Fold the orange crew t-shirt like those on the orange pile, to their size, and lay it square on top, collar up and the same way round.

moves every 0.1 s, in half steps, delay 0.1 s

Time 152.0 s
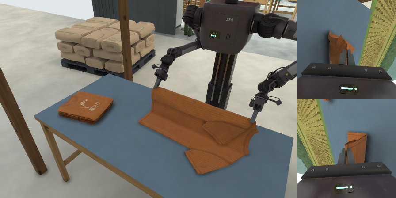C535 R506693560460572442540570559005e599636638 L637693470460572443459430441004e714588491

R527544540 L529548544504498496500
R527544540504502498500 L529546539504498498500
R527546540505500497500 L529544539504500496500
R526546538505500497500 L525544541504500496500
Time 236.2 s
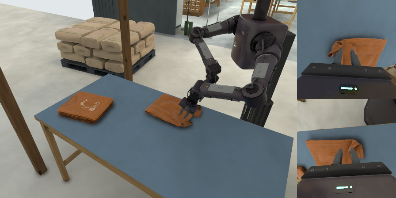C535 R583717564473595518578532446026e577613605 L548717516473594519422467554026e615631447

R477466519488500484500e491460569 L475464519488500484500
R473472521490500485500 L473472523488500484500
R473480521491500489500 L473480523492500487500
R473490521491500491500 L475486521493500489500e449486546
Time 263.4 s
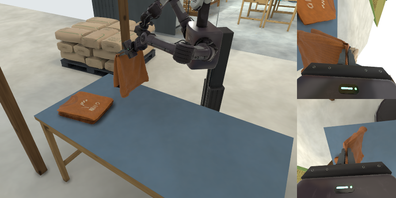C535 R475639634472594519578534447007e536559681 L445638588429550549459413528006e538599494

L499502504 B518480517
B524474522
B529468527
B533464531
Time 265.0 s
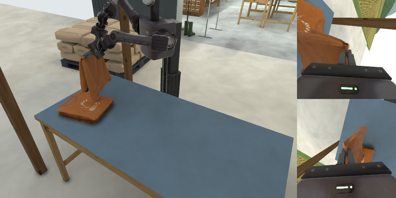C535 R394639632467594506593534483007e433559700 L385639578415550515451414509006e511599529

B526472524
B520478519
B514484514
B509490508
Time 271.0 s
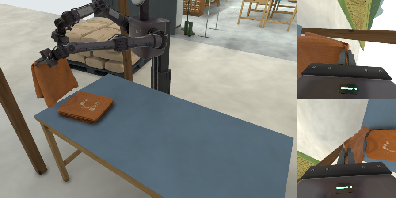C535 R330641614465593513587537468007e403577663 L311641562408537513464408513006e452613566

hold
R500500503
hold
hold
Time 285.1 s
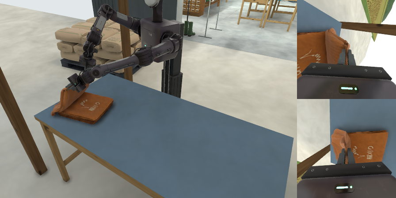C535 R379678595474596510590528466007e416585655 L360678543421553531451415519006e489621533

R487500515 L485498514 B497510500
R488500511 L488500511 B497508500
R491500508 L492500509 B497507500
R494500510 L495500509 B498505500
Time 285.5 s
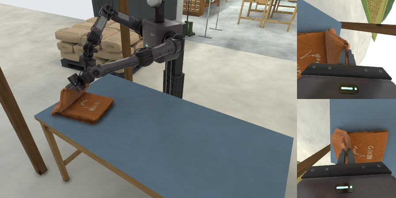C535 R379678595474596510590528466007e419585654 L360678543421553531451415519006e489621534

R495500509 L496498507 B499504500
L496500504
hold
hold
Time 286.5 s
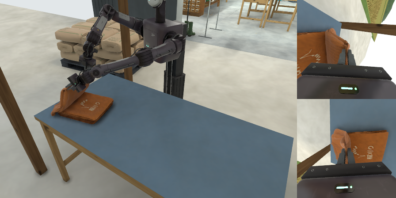C535 R378678595474596510590528466007e420585654 L360678543421553531451415519006e489622534

R510508498 L513506498
R517512496500500503500 L518512495499500499500
R522516493502500504500 L521516495500500497500
R524520492502500504500 L525520493500500497500
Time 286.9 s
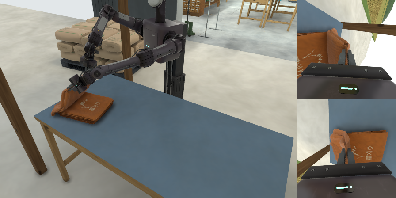C535 R381680594473596510589529466007e420586653 L362680542421554530450416519006e491622533

R526522491502500504500 L528524490498500496500
R528522490502500504500 L528524490
R528524490500500503500 L528522490498500496500
R526524491500500503500 L526524491
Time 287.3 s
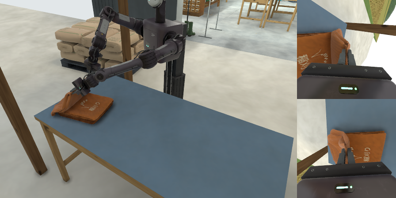C535 R386685592470595512589532467007e420588650 L368685540423556530448417520006e494623529

R528524493502500504500 L525522493499500499500
R528524493500500506500 L528524493498500496500
R526524491500500506500 L528524490
R525526493502500504500 L525526493498500496500
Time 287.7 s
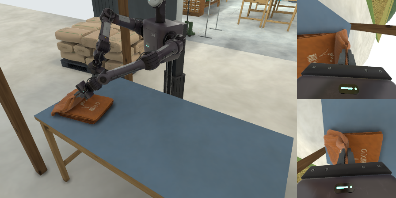C535 R392691589467594512587535467007e421590646 L373691538424558529446419521006e498624527

R525526493503500505500 L525526493497500495500
R524524492502500507500e514512469 L525524493497500495500
R525524493502500507500e515510471 L526526491498500493500
R527526494502500507500 L526526491498500493500
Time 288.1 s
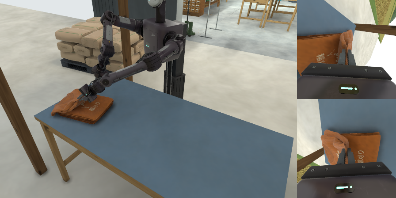C535 R397696587463592514586540468007e423593641 L378697536426562528442421522006e500624525

R525528493502500507500 L525526493498500496500
R524526492503502505500 L524526494498500496500
R525526493503500505500 L524526494497500495500
R524526494502500507500 L522526493497500495500
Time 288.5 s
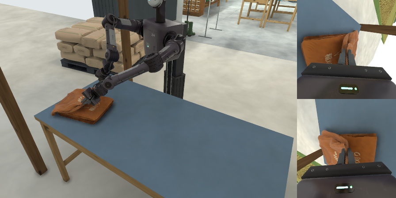C535 R402703585459590516584544468007e426597634 L383703534429565527439424523006e503626523

R524526494502500507500 L524526494497500495500
R522526493502500507500 L524526494498500493500
R524528494502500507500 L524528492
R522528493502500507500 L524528492498500496500
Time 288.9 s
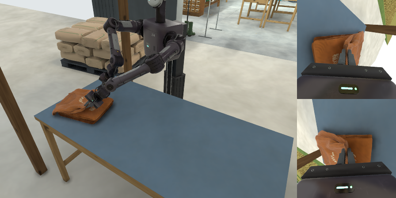C535 R407709583454587518582549469007e429602629 L388708532432568526436427524006e504626522

R521528495502500507500 L522528493497500495500e501500501
R522526496502500507500 L521526495497500495500
R522528496502500507500 L520526496498500496500
R522528493502500507500 L524528494498500496500
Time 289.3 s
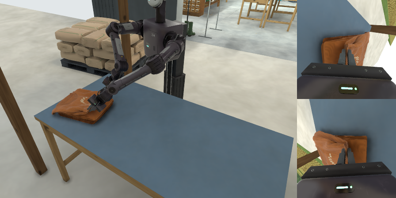C535 R412715582450584519579554470007e433608623 L393715530434571525434430526006e505627522

R519528493502500507500 L522528493498500496500
R518526495503500505500e512542487 L518526495498500496500
R517522496502500504500e508540491 L517524496498500496500
R511518499e504530496 L513518498498500496500
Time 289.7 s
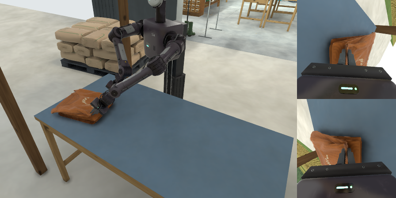C535 R416721580446582521577557471007e437616619 L397721528436573525432432526006e506629522

R508512500500500503500e501524496 L510512498
R504504501e500514497
hold
hold
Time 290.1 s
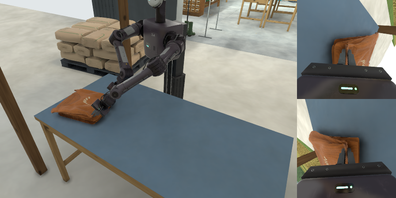C535 R418723579445581521576559471007e438620618 L399723528437574524431433526006e506630522

hold
R501500501
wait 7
R500500503500500500519 L503500503500500500519
hold
L501500501
hold
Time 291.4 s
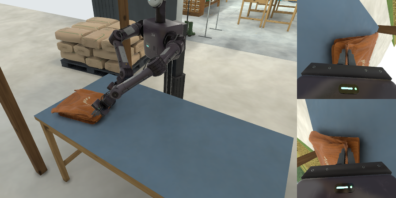C535 R417723580445581521576559471007e438620618 L399723528437574525431433526006e506630521

hold
hold
hold
hold
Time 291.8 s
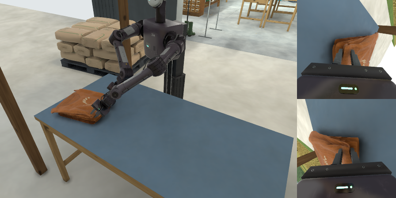C535 R418723579445581521576559471026e438620618 L399723528437574524431433526025e506630521

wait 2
R508498500499500499500 L507498501499500499500
R514496496497500495500 L513494498
R520492496497500489500 L519490493499500499500
R524488494496500486500 L524488494498500496500
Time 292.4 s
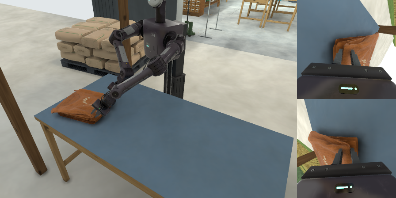C535 R419723579447582520577557470026e438620618 L400723527438575524430433527025e507629521

R521484495493500483500 L522482496498500493500
R515478498492500482500 L517478496497500492500
R510472498493500481500 L511472499495500490500
R506468500493500481500 L506466500495500488500
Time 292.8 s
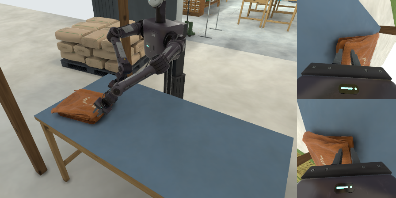C535 R423719577457589516583546468026e433616622 L404719526441578523427437528025e510625519

R503464500492500482500e475460531 L503464500495500485500
R500466503493500483500e483456525 L500464503495500485500
R498464506495500485500e481462531 L498464506495500488500
R495464506494500486500 L493464505495500488500
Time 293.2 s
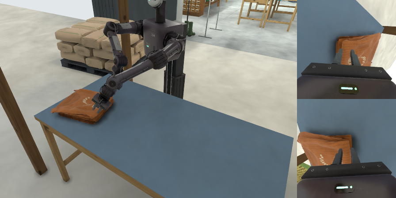C535 R424711577470595512589532467026e427607629 L405711525450584520421446530025e508618520

R489464506495500488500 L489464506495500488500
R485464508496500486500 L485460508495500488500
R482462508495500485500 L484462509495500488500
R481462510494500486500 L479462511495500488500
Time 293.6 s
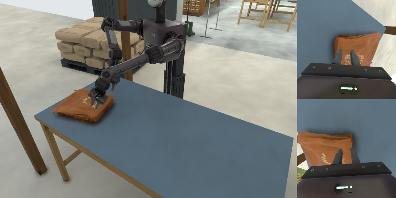C535 R421703578480598508591521466026e422602637 L403703526458589516417455532025e502612524

R481466510497500489500 L479464511495500488500
R481470510497502492500 L482470511495500490500
R485478508497502492500 L485476508497500495500
R491484508 L490484505498500496500
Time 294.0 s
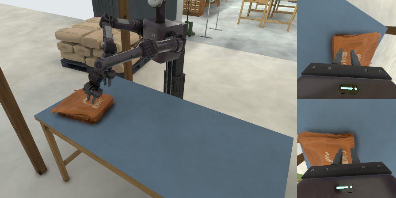C535 R417695580489599504593512464026e418599645 L398695528466593513413463533025e494607531

R495490503499500499500 L496492504
hold
hold
hold
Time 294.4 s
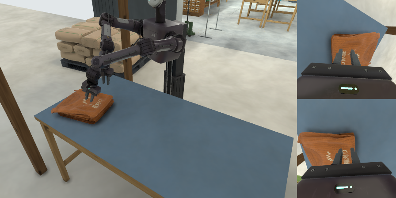C535 R415693580492600503593509464026e417598647 L396693529468594512412465533025e492606533

hold
L501500501
R501502501
L501502499
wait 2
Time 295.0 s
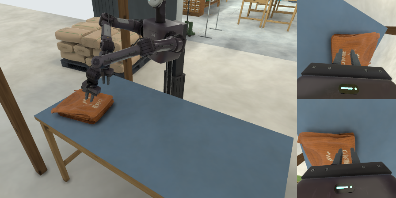C535 R415693580492600503593509464026e417598647 L396693529467594512412465533025e492606533

L503500503499500499500
hold
L501498501500500500500 B500498503
B501491513
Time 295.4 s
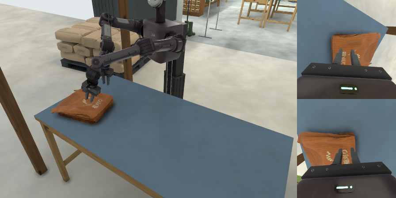C535 R415693580492600503593509464026e417598647 L396694529468594512412466533025e491606534

B502482527
B503473541
B505466552
B506460561
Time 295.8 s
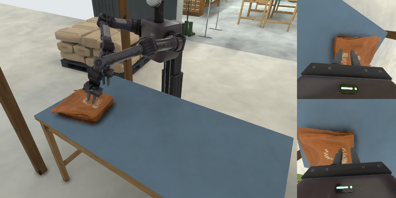C535 R416693577491600502595509472026e412598644 L401693524467594510410466526025e495606537

B506456567
B507454571
B507454571
B507456568
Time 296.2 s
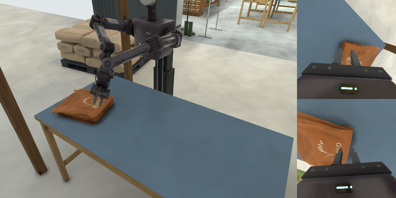C535 R418693570491600501599509492026e401598635 L414693515466594503406466508025e504606546

B506459563
B505465555
B504472544
B503479532
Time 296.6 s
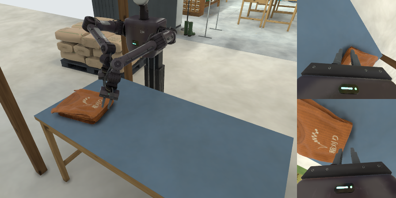C535 R421693563491600499599509511026e392598623 L428693509466594496407466489025e510606557

B501488518
hold
hold
hold
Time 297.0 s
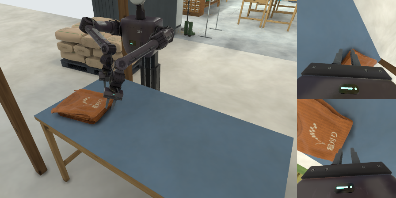C535 R422693561491600498598509517026e389598619 L433693507466594494408466483025e512606561

hold
hold
hold
hold
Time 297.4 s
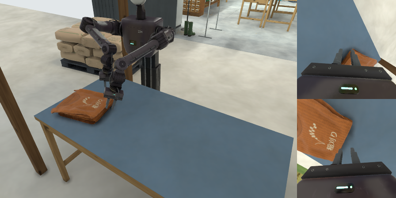C535 R422693561491600498598509517026e389598620 L433693507466594494408466483025e512606561

hold
R492498513498496501508
R481494525497490503500
R470490539495482506500
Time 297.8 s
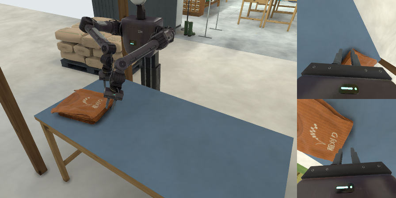C535 R421693563491600497598510520026e388598620 L433693507466594494408466483025e512606561

R461490550494478506500
R453488557492472507500
R448488562492468509500e444478568
R447488565490468509500e448476575
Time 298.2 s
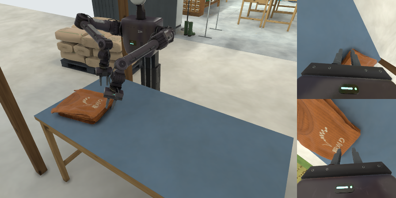C535 R412690574487599489591516537034e378594630 L433693507466594494408466483025e512606561

R447490565490470509500
R448492562492470509500
R447492558492468509500
R448492556490468509500
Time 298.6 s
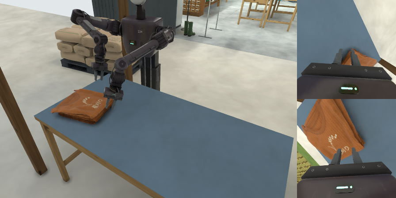C535 R400688587484596479578525557034e366591648 L433693507466594494408466483025e512606561

R453494557490468509500
R452494555492468509500e460550613
R453496552492468509500e467572621
R453496550490468509500e482578631
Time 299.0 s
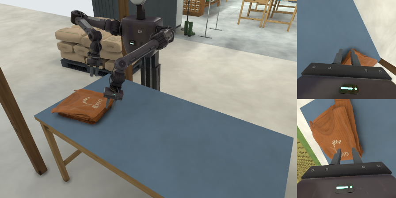C535 R388687599484593468560535572034e356598673 L433693507466594494408466483025e512606561

R454496548490468509500e500582634
R455498545490468509500e518588633
R457500545490468509500e536592621
R457498543490468509500e551582610
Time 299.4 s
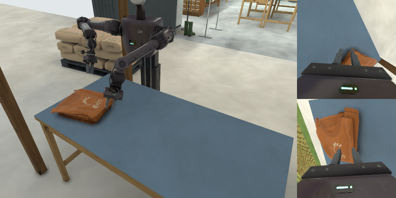C535 R378686610488590457538544581034e356617703 L433693507466594494408466483025e512607561

R457500543493468511500e557570595
R458500540491468511500
R461498535488468508500
R461500535484470503500
